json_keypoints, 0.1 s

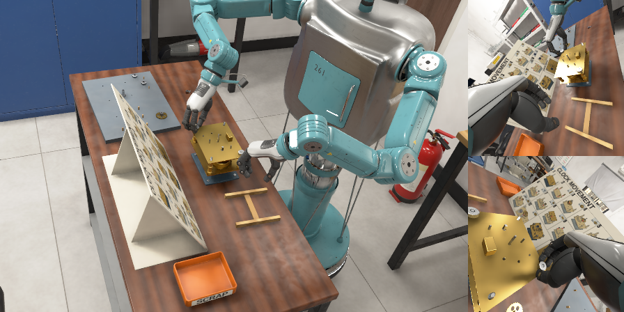R 517 -170 969, 5 0 -100, 98 18 5, 15, tips 14 32 123, 24 63 125, 6 62 124. L 559 123 1031, -1 0 -100, -42 91 0, 33, tips 16 -23 124, 21 -71 126, 4 -71 126. Base. Camera 1267 646 1892, -55 -48 -68, -73 67 12
{"right": {"points": [511.3, -169.4, 1089.2, 499.5, -172.8, 968.5, 534.3, -166.5, 970.1], "thumb": [14.4, 32.0, 122.7], "index": [24.0, 63.0, 124.8], "middle": [5.6, 61.8, 124.1]}, "left": {"points": [559.2, 123.3, 1150.8, 547.4, 147.4, 1030.8, 569.7, 98.9, 1030.8], "thumb": [15.6, -22.7, 124.4], "index": [20.9, -71.0, 125.7], "middle": [4.2, -71.1, 125.5]}, "base": [0.0, 0.0, 0.000]}

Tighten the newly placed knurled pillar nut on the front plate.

{"right": {"points": [513.1, -173.3, 1089.2, 502.5, -180.2, 968.5, 532.6, -160.5, 970.1], "thumb": [14.1, 31.8, 122.6], "index": [24.0, 63.6, 124.8], "middle": [5.6, 62.8, 124.6]}, "left": {"points": [559.2, 123.3, 1150.8, 547.4, 147.7, 1030.8, 569.8, 98.7, 1030.7], "thumb": [15.4, -21.9, 124.6], "index": [20.9, -71.1, 125.9], "middle": [4.2, -71.3, 125.6]}}
